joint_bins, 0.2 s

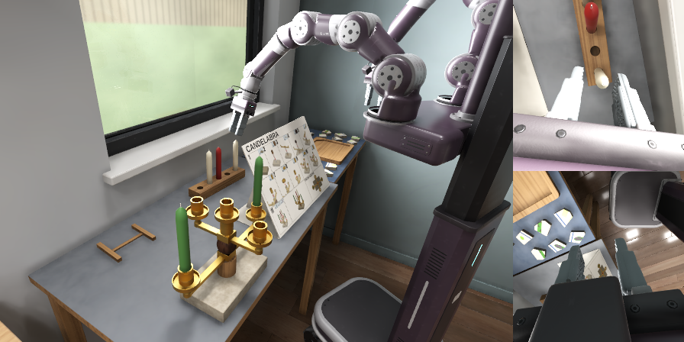R joints -15 -6 37 117 -1 32 95, 321 -122 320, 0 -1 -100, -98 -18 0, 40. L joints 11 53 24 55 -26 48 -83, 563 363 208, -1 33 -94, 100 1 -1, 37. Torso joints 816. Base. Camera -378 936 582, 73 -52 -44, -57 -82 5

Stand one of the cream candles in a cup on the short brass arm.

128 128 128 128 128 128 128 109 126 141 124 118 128 130 130 100 128 128 128 128
